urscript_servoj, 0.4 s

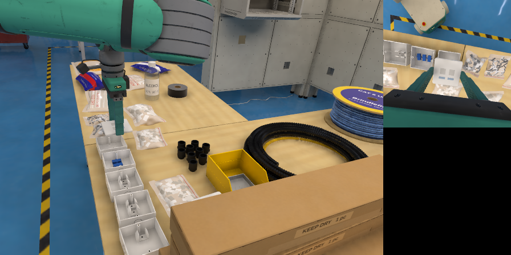R joints 68 87 -106 126 77 -79 102, 486 -84 97, 0 0 -100, 68 73 0, 85. Camera -179 -575 529, 83 29 -47, 36 -93 7
servoj([1.1868, 1.5107, -1.8539, 2.1913, 1.3518, -1.3762, 1.7869])
rq_move(86)

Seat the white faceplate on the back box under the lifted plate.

servoj([1.1796, 1.4936, -1.8678, 2.2276, 1.3291, -1.3828, 1.8339])
rq_move(111)
